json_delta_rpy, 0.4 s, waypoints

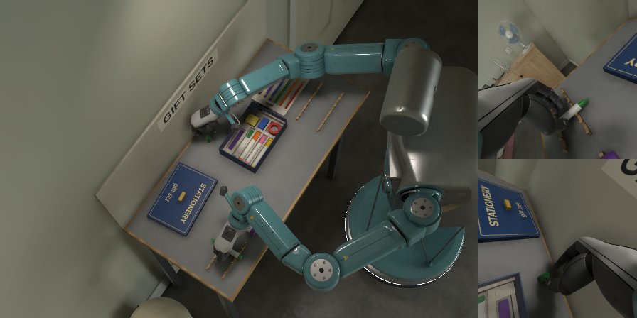R 736 -78 54, -2 2 -100, 99 13 -2, 13, tips 15 27 124, 15 67 126, 6 44 74. L 640 295 39, 0 0 -100, -49 -87 0, 21, tips 14 -29 124, 24 -65 125, 6 -65 125. Base. Camera 454 780 1799, 9 -40 -91, -100 -7 -7

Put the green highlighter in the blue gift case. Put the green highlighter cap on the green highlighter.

{"right": {"position": {"x": -3.1, "y": 3.5, "z": -28.2}, "rotation": {"roll": -1.1, "pitch": -1.3, "yaw": 0.8}, "thumb": {"thumb_x": 0.0, "thumb_y": -0.2, "thumb_z": -0.2}, "index": {"index_x": 0.0, "index_y": 0.4, "index_z": -0.2}, "middle": {"middle_x": -0.1, "middle_y": 0.4, "middle_z": 0.0}}, "left": {"position": {"x": -1.8, "y": 0.2, "z": -16.5}, "rotation": {"roll": 0.0, "pitch": 0.0, "yaw": -0.1}, "thumb": {"thumb_x": 0.1, "thumb_y": 0.1, "thumb_z": 0.0}, "index": {"index_x": 0.0, "index_y": 0.4, "index_z": 0.0}, "middle": {"middle_x": 0.0, "middle_y": -0.1, "middle_z": 0.0}}, "base": {"forward": 0.1, "left": -0.1, "turn_left": 0.0}}
